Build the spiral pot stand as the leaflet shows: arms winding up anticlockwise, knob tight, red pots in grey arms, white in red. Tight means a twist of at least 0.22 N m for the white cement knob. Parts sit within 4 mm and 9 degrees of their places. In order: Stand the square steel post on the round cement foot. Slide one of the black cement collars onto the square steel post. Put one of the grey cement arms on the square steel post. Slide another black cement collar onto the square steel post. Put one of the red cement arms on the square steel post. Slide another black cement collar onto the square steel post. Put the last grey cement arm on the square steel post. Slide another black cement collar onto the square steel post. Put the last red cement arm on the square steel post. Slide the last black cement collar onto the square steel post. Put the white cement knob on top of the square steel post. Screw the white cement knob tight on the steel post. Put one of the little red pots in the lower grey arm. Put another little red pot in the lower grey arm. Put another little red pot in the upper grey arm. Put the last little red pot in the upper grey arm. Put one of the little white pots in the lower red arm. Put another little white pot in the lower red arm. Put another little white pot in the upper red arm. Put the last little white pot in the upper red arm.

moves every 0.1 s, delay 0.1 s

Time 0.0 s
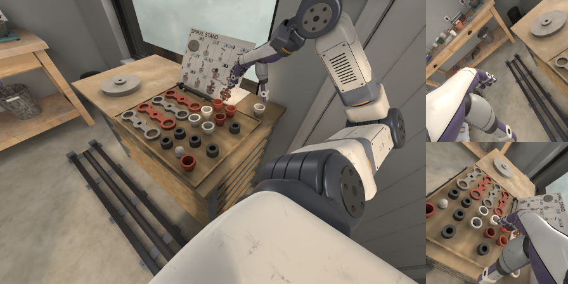C547 R522561355500600500423500564096t515488623i521606624m504606625r487607622l472604602e599569323 L390533323500600500577500436096t515512623i521394624m504394625r487393622l472396602e395521233 E451548

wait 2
Li501500500r500511501l500502501
Li502500500m501500500r500542494l502524507
Lm502500500r502564467l506554496
Li502500500r503553447l507562468
Lr502525453l504539454
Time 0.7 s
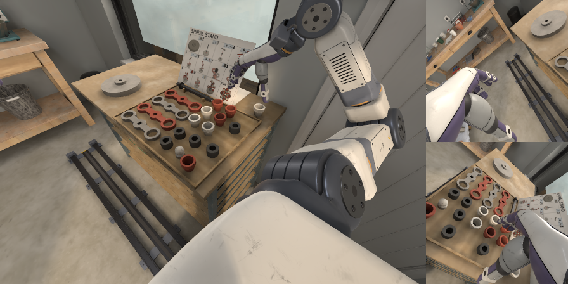C547 R522561355500600500423500564096t515488623i521606624m504606625r487607622l472604602e599569323 L390533323500600500577500436096t515512623i523395624m505394625r488435615l474421609e395521233 E451548

Ll502513465
Ll501500485
Lr500500498l501500497
R500498500 L500498500r500500498l501500498
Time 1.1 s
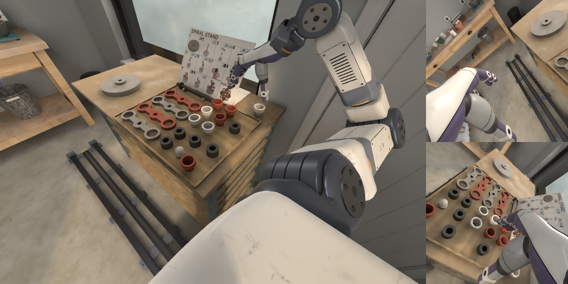C547 R522561355500600500423500564096t515488623i521606624m504606625r487607622l472604602e599569323 L390533323500600500577500436096t515512623i524395624m506394625r490460568l478461564e395521233 E451548

R500492500e500492500 L500492500l500500498e500492500
R500483500e500483500 L500483500e500483500
R500474500e499475501 L500474500l500500498e501475500
R500471499e498473503 L500470499e502473501
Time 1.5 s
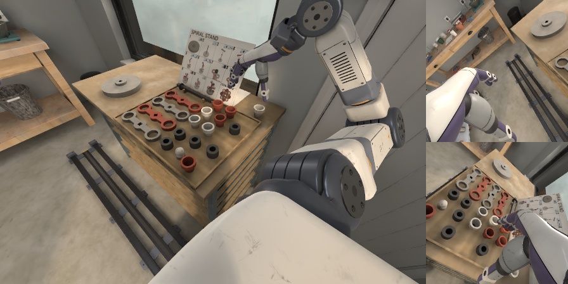C547 R522561354500600500423500564096t515488623i521606624m504606625r487607622l472604602e599569323 L390533323500600500577500436096t515512623i524395624m506394625r490460566l479461562e395521233 E451548

R500473500e499475502 L500473500l500500498e501475501
R500474500e499475501 L500474500e501475500
R500477501e500476500 L500477501e500476500
R500477500e500476500 L500476500e500476500
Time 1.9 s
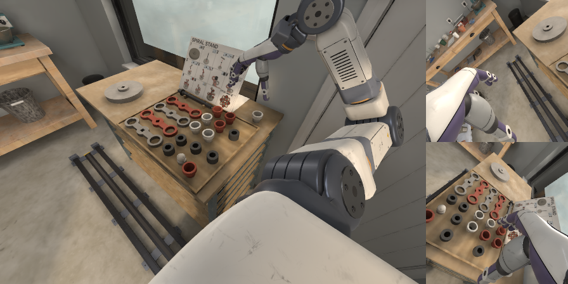C547 R522560355500600500423500564096t515488623i521606624m504606625r487607622l472604602e598569324 L390532323500600500577500436096t515512623i524395624m506394625r490460566l478461560e396520234 E451548

R500477500e500477500 L500477500e500477500
R500479500e501478498 L500479500e499478499
R500486500e502482496 L500486500e497483499
hold
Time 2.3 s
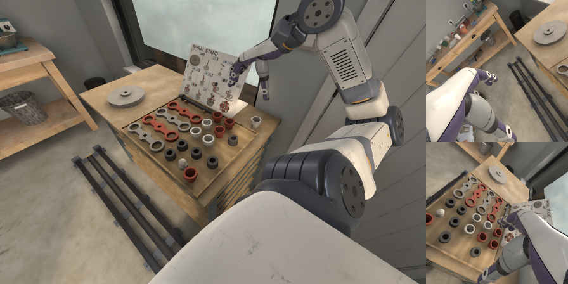C547 R522560355500600500423500564096t515488623i521606624m504606625r487607622l472604602e598569324 L390532323500600500577500436096t515512623i524395624m506394625r490460566l478461559e396520234 E451548

hold
hold
hold
R500499500
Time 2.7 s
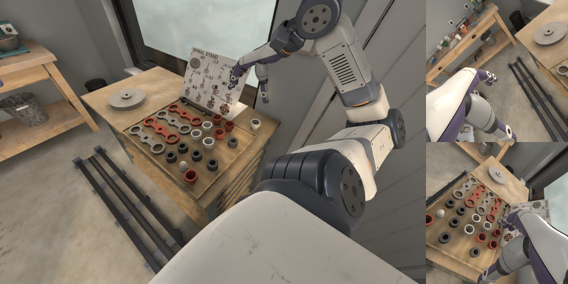C547 R522562355500600500423500564096t515488623i521606624m504606625r487607622l472604602e599570323 L390534323500600500577500436096t515512623i524395624m506394625r490460566l478461559e395521233 E451548

hold
B502500496
B505500490
B509500481
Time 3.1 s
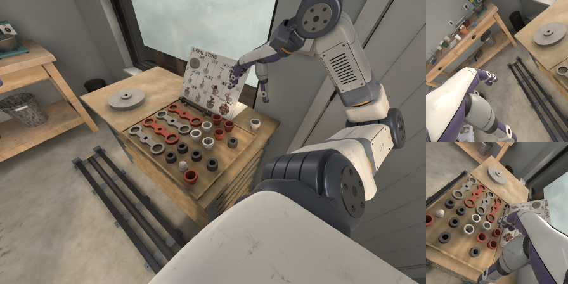C547 R522561355500600501423500564096t515488623i521606624m504606625r487607622l472604602e599570323 L390533323500600500577500436096t515512623i524395624m506394625r490460566l478461559e395521234 E451548

B513500472
B517501463
B521501455
B525502448
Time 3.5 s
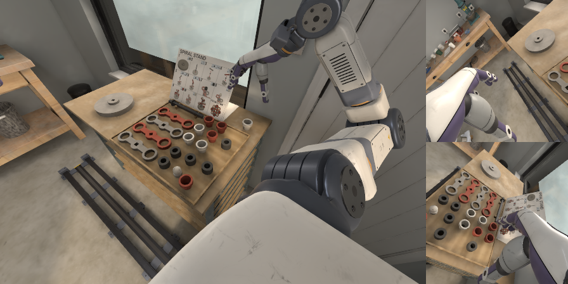C547 R522562354500600500423500564096t515488623i521606624m504606625r487607622l472604602e598570324 L390533323500600500577500436096t515512623i524395624m506394625r490460566l478461559e396521231 E451548

B530503441
B534505434
B536507430
B538510425
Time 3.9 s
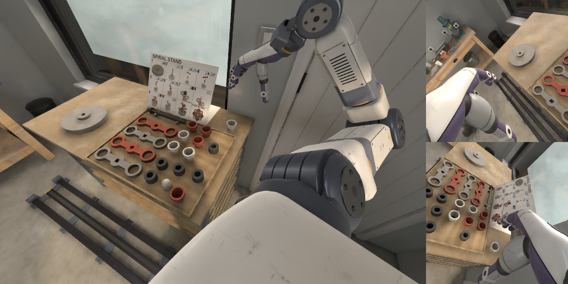C547 R522562354500600500423500564096t515488623i521606624m504606625r487607622l472604602e598570324 L390533323500600500577500436096t515512623i524395624m506394625r490460566l478461559e396521230 E451548

B541512420
B543515416
B544519414
B544522412
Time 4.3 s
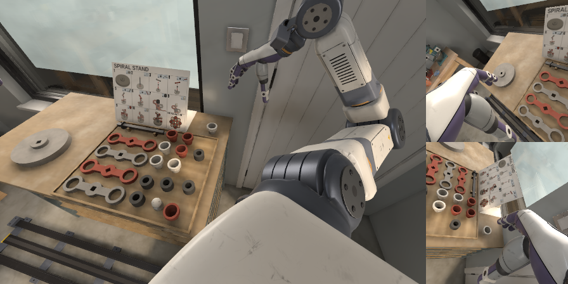C547 R522562354500600500423500564096t515488623i521606624m504606625r487607622l472604602e598570325 L390533323500600500577500436096t515512623i524395624m506394625r490460566l478461559e397521229 E451548

B543525411
B541527412
B539529413
B536531415
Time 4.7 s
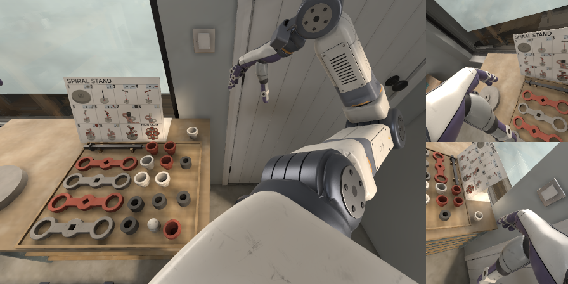C547 R522561355500600501423500564096t515488623i521606624m504606625r487607622l472604602e598570326 L390533323500600500577500436096t515512623i524395624m506394625r490460566l478461559e397521230 E451548

B532532417
B528532421
B524531426
B521529432
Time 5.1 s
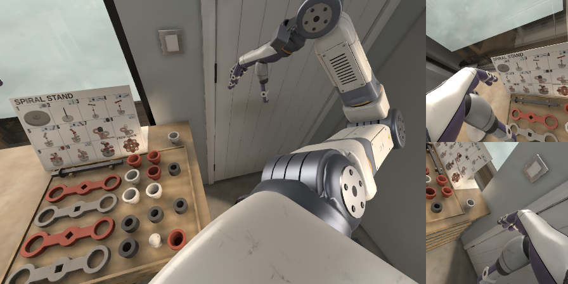C547 R522561354500600500423500564096t515488623i521606624m504606625r487607622l472604602e599570326 L390534323501600500577500436096t515512623i524395624m506394625r490460566l478461559e397521231 E451548

L501500500 B518527437
B514525443
B511521451
B508517459
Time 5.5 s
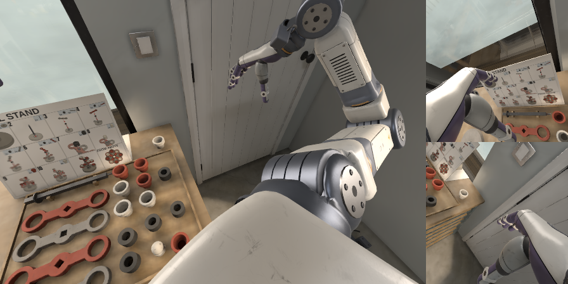C547 R522562354500600500423500564096t515488623i521606624m504606625r487607622l472604602e599570325 L390534323500600500577500436096t515512623i524395624m506394625r490460566l478461559e396521232 E451548

B506515466
B504511474
B503507483
B501503492
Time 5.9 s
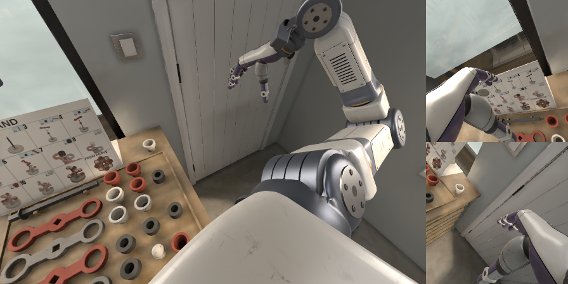C547 R522561355500600500423500564096t515488623i521606624m504606625r487607622l472604602e599570324 L390534323500600500577500436096t515512623i524395624m506394625r490460566l478461559e395521233 E451548

hold
hold
hold
hold
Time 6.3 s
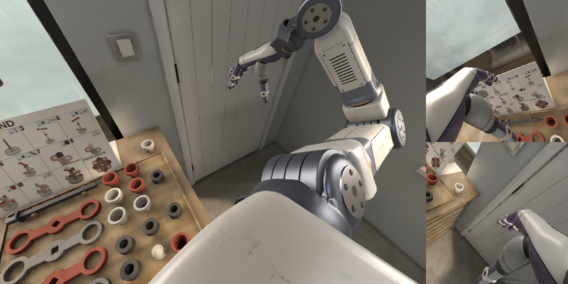C547 R522562354500600500423500564096t515488623i521606624m504606625r487607622l472604602e599570323 L390533323500600500577500436096t515512623i524395624m506394625r490460566l478461559e395521233 E451548

hold
E513501
E540504
E576507
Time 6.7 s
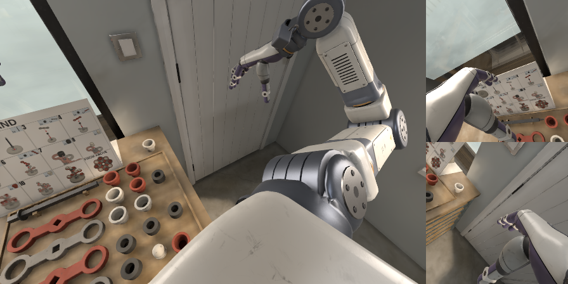C547 R525561354500600500424500565096t515488623i521606624m504606625r487607622l472604602e601569321 L392533325500600500576500435096t515512623i524395624m506394625r490460566l478461559e395521235 E452548

E608509
E630511
E635512
E623511
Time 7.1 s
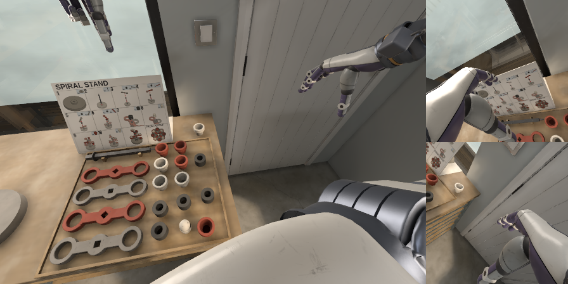C549 R576561332500600500458500591096t515488623i521606624m504606625r487607622l472604602e631569270 L443533362500600500541500409096t515512623i524395624m506394625r490460566l478461559e408520279 E477550

E595508
E559505
hold
hold
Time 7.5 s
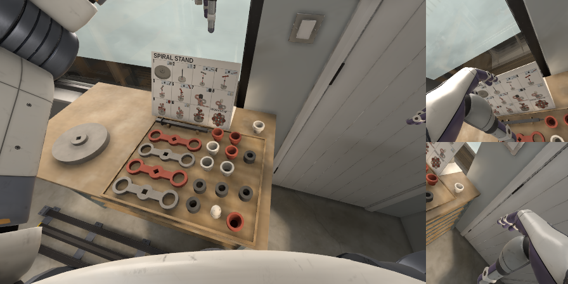C551 R609560296500600500496500600096t515488623i521606624m504606625r487607622l472604602e637568218 L498532374500600500504500400096t515512623i524395624m506394625r490460566l478461559e434520310 E499552

hold
hold
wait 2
L495513502500501500500t500494501i500509501m500507500
L490527503500503500500t500488501i500515501m500512500
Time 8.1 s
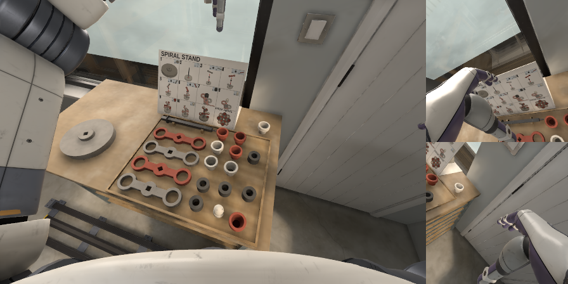C552 R611560294500600500498500600096t515488623i521606624m504606625r487607622l472604602e637568215 L501532374500600500502500400096t515512623i524395624m506394625r490460566l478461559e436520312 E500552

L483543506500504500500t500488501i500514501m500512500
L480550507500505500500t500487500i500511500m500512500
L479555507500505500500t500488500i500511500m500512500
L480555506500505500500t500487500i500511500m500512500e469532500
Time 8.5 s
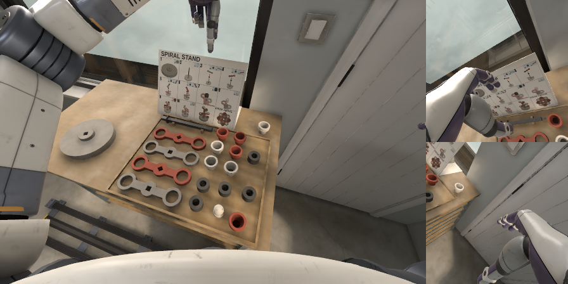C552 R611560294500600500498500600096t515488623i521606624m504606625r487607622l472604602e637568215 L495548376500600500496500400071t515497624i524412626m506409625r490460566l478461559e427529313 E500552

L480554506500505500500t500487500i500511500m500512500e471531498
L480553507500505500500t500489500i500506500m500512500e473530496
L479555507500505500500t500491500i500505500m500505500e475530495
L479554507500505500500t500498500i500504500m500505500
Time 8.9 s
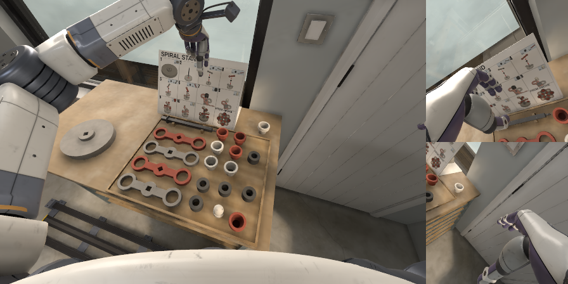C552 R611560294500600500498500600096t515488623i521606624m504606625r487607622l472604602e637568215 L487568378500600500490500401043t515482624i524424626m506424625r490460566l478461559e416541313 E500552

L479554507500505500500t500498500
L480554506500506500500t500495499i500504499m500505499r500500499
L480555506500505500500t500498500i500501500m500501500r500499500
L480554506500505500500t500494499i500504499m500504499r500499499
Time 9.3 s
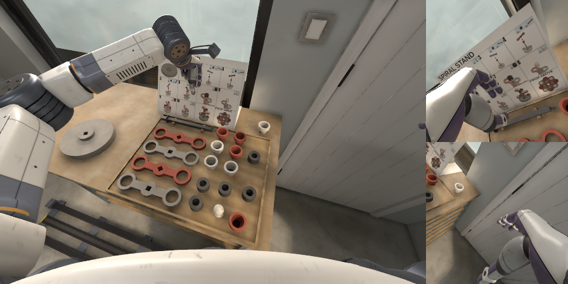C552 R611560294500600500498500600096t515488623i521606624m504606625r487607622l472604602e637568215 L478591381500600500482500402034t515477624i524429625m506429625r490460566l478461559e406555309 E500552

L479554507500505500500t500502500i500499500m500499500r500500501e485524490
L479555507500505500500
L479554507500505500500
L481551506500505500500
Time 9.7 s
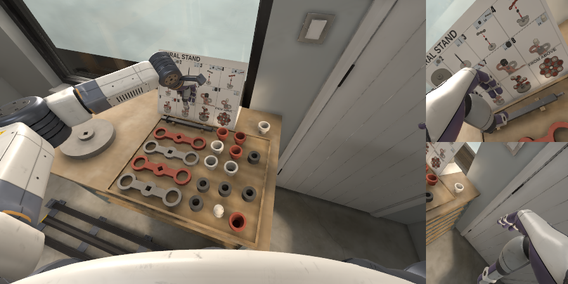C552 R611560294500600500498500600096t515488623i521606624m504606625r487607622l472604602e637568215 L471612383500600500475500403036t515478624i524428625m506428625r490460566l478461559e401565305 E500552

L483543505500504500500
L487534504500503500500
L493519502
L497508501
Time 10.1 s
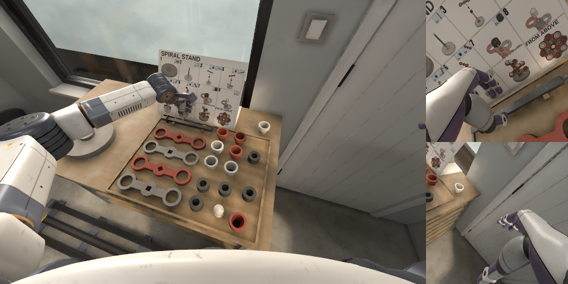C552 R611560294500600500498500600096t515488623i521606624m504606625r487607622l472604602e637568215 L466625385500600500471499404036t515479624i524428625m506428625r490460566l478461559e400570303 E500552

hold
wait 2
L500509500
L500518501501501500500e502506499
L500526500e503509499
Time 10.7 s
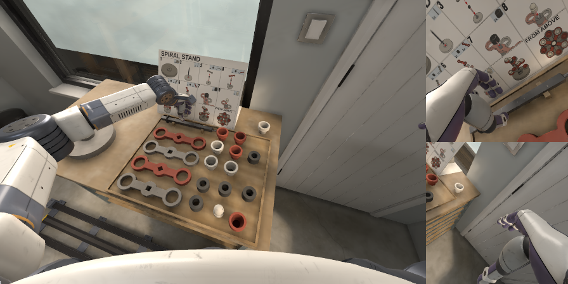C552 R611560294500600500498500600096t515488623i521606624m504606625r487607622l472604602e637568215 L465626385500600500471500404036t515479624i524428625m506428625r490460566l478461559e400571303 E500552

L500526501e504509499
L501523500
L501518500
L500510500
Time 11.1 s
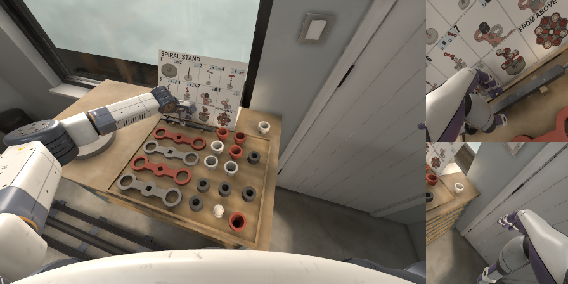C552 R611560294500600500498500600096t515488623i521606624m504606625r487607622l472604602e637568215 L465636385499600500470500405036t515479624i524428625m506428625r490460566l478461559e401575302 E500552

hold
hold
hold
Lt500489500i500511500m500511500
hold
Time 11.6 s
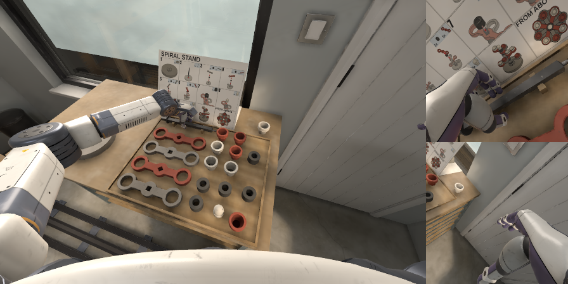C552 R611560294500600500498500600096t515488623i521606624m504606625r487607622l472604602e637568215 L465639385500600501470500405036t515479624i524428625m506428625r490460566l478461559e402576302 E500552

Lt500492500i500507500m500507500
Lt501492498i499503499m500503499r500500499
Lt500499500i500502500m500502500
Lt500502500i500500501m501500500
Lt501491497i499505498m500505498r500499499l501499499
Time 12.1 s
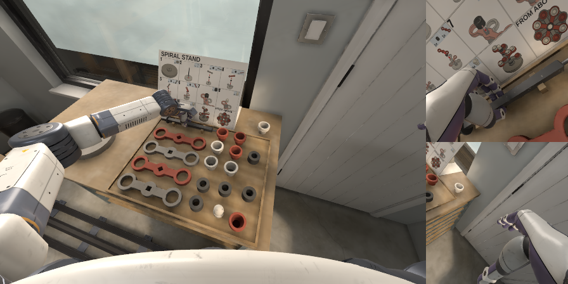C552 R611560294500600500498500600096t515488623i521606624m504606625r487607622l472604602e637568215 L465639385500600501470500405015t515468624i524438625m506438625r490460566l478461559e402576302 E500552

Lt502478492i498511496m500510495r500500497l501499497
Lt503472489i498515494m499514494
L500500500t502476490i498513495m499512495r500500497
Lt502477491i498512496r500500497l501500498
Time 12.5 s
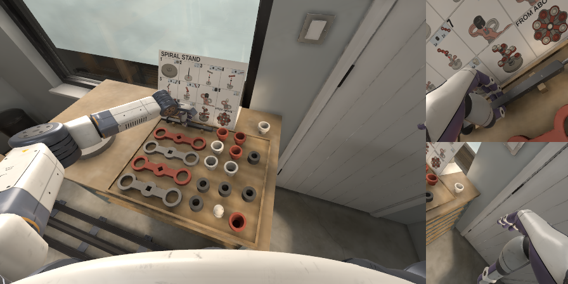C552 R611560294500600500498500600096t515488623i521606624m504606625r487607622l472604602e637568215 L465639385500600501470500405010t515465623i523440624m506440624r490460562l479460556e402576302 E500552

Lt502479492i498511497m499510496l501499498
Lt502482493i499510497m500509496r500500497l500500498
Lt499496501i499509497m500508497l500500498
Lt502482496
hold
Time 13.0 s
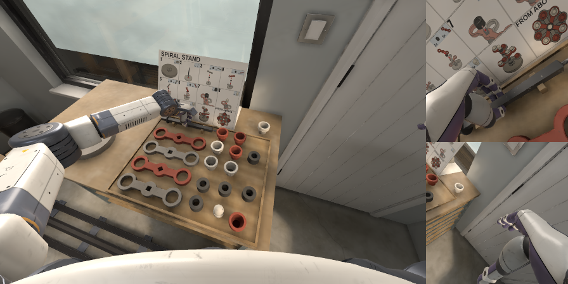C552 R611560294500600500498500600096t515488623i521606624m504606625r487607622l472604602e637568215 L465639385500600501470501405012t515467624i523441625m506441624r490460560l479460554e402576302 E500552

Lt502479494i499507497m500506497
Lt502481495
Lm500508497
hold
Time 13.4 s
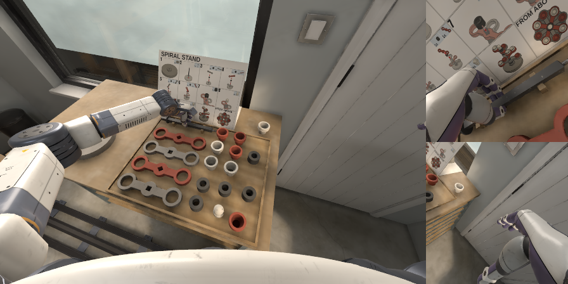C552 R611560294500600500498500600096t515488623i521606624m504606625r487607622l472604602e637568215 L465639385499600501470500405011t515466625i523440625m506440624r490460559l479460553e402576302 E500552

hold
hold
hold
L499487501500500499500
L494473501500499497500
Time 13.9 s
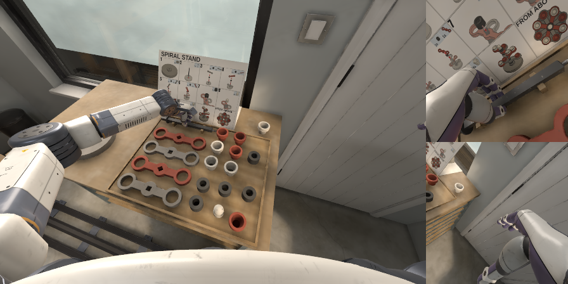C552 R611560294500600500498500600096t515488623i521606624m504606625r487607622l472604602e637568215 L465639385499600501470500405011t515466625i523440625m507440625r490460559l479460553e402576302 E500552

L479463502502496491500
L463462501502494486500t501482495
L450465500502492482500t501483496e458490472
L448467501502492481500e460489470
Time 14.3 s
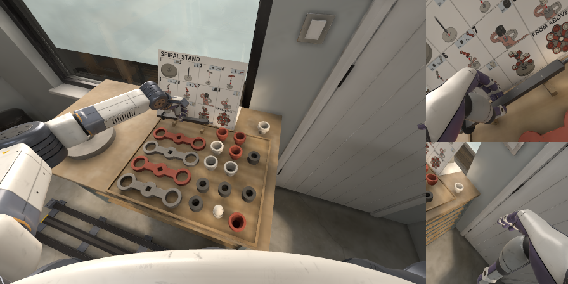C552 R611560294500600500498500600096t515488623i521606624m504606625r487607622l472604602e636568215 L459628385509600502475504403011t515466626i523440625m507440625r490460559l479460553e394573298 E500552

L448469502503492481500
L449470502503492481500
L449470501503492481500
L448471500502491480500
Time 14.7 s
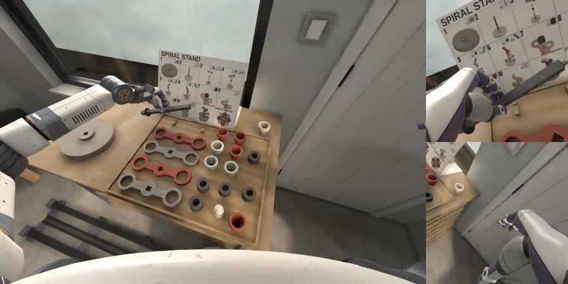C552 R611560294500600500498500600096t515488623i521606624m504606625r487607622l472604602e637568215 L441616386532594508487513402011t515466626i523440625m507440625r490460559l479460553e380570286 E500552

L449472499502492481500
L450476498502492481500
L451479496503492481500
L451482494503491481500
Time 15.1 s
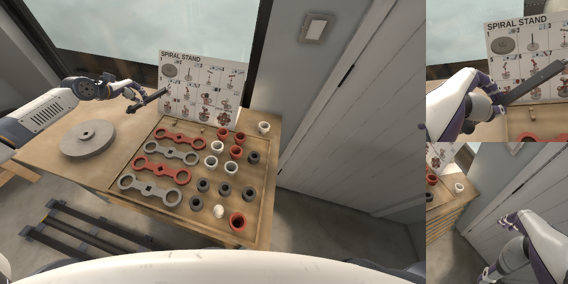C552 R611560294500600500498500600096t515488623i521606624m504606625r487607622l472604602e637568215 L422605386553583516501518402011t515466626i523440624m507440625r490460559l479460553e372569275 E500552

L451485492503491481500
L452488490502492481500
L453492489502492481500e491505477
L453494488502492480500e493506478
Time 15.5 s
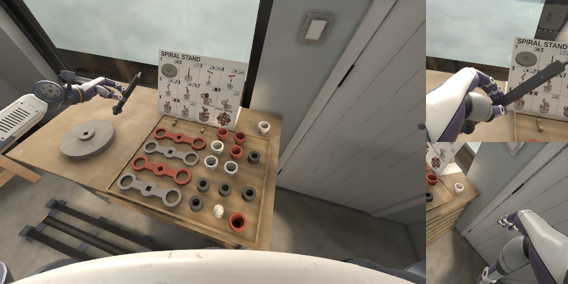C552 R611560294500600500498500600096t515488623i521606624m504606625r487607622l472604602e637568215 L402598382571565527519519404011t515466626i523440624m507440625r490460559l479460553e367572263 E500552

L454497486503492480500
L454498484503492480500
L455501482503492481500e499518479
L455502481502492481500e502523481
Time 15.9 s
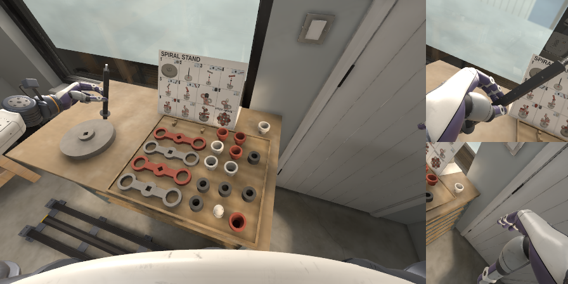C552 R611560294500600500498500600096t515488623i521606624m504606625r487607622l472604602e637568215 L387597378581547536532517407011t515466626i523440624m507440625r490460559l479460553e366575257 E500552

L456505481502492481500e506528483
L457505481502492481500e508528486
L457505481503492481500e510527489
L458505481503492481500e511526492
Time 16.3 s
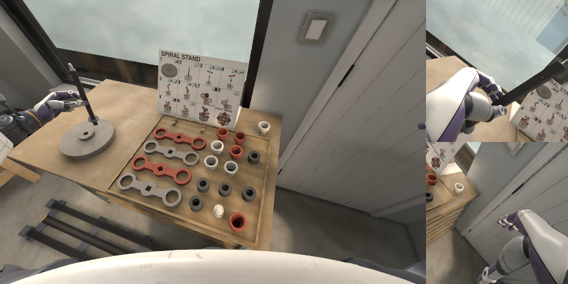C552 R611560294500600500498500600096t515488623i521606624m504606625r487607622l472604602e637568215 L370597371585525546545510411011t515466626i523440624m507440625r490460559l479460553e367584250 E500552

L462504483503492483500e510522495
L469503486502494486500e509518498
L480501491501496491500e507512500
L491500496e505507502
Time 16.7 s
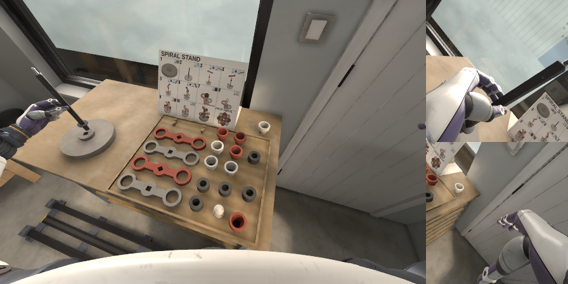C552 R611560294500600500498500600096t515488623i521606624m504606625r487607622l472604602e637568215 L356598365583504555555502417011t515466626i523441624m507440625r490460559l479460553e371592248 E500552

L498500499500500498500
hold
hold
hold
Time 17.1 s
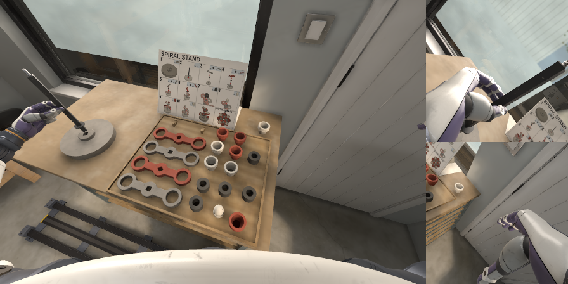C552 R611560294500600500498500600096t515488623i521606624m504606625r487607622l472604602e637568215 L353599363583500556556500417011t515466626i523441624m507440625r490460559l479460553e372594249 E500552

hold
hold
hold
L501498500
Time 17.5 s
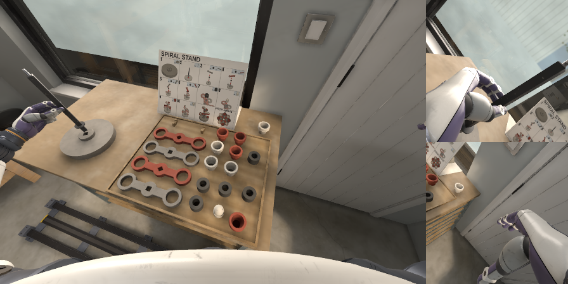C552 R611560294500600500498500600096t515488623i521606624m504606625r487607622l472604602e637568215 L353599363583500556556500417011t515466626i523441624m507440625r490460559l479460553e372594249 E500552

hold
hold
hold
hold
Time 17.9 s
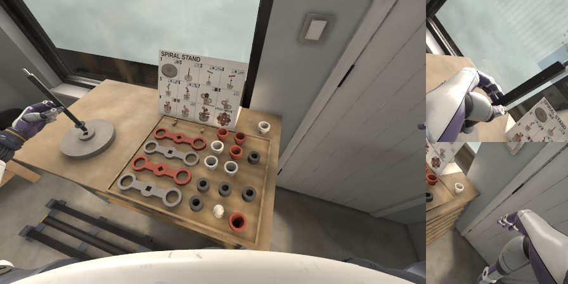C552 R611560294500600500498500600096t515488623i521606624m504606625r487607622l472604602e637568215 L353598364583500556556500417011t515466626i523441624m507440625r490460559l479460553e372594249 E500552

L501499499
L503499498 B501502500
L504499498 B501504500
L506500498 B502506500
L507500497 B503507500
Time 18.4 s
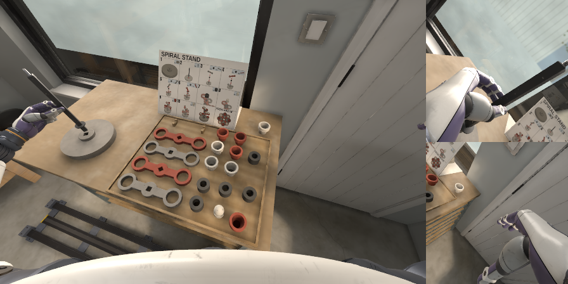C552 R611560294500600500498500600096t515488623i521606624m504606625r487607622l472604602e636568215 L354598363583500556556500417011t515466626i523441624m507440625r490460559l479460553e372595247 E500552

L510500497 B503509500
L511500497 B503510500
L512499495 B504512500
L513499495 B504513500
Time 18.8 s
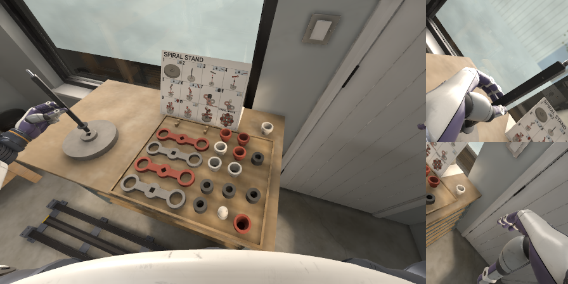C552 R611560294500600500498500600096t515488623i521606624m504606625r487607622l472604602e637568215 L357599362583500556556500417011t515466626i523441624m507440625r490460559l479460553e372596244 E500552

L514500495 B504514500
L516500495 B505514500
L517499494 B505515500
L518498494 B505516500
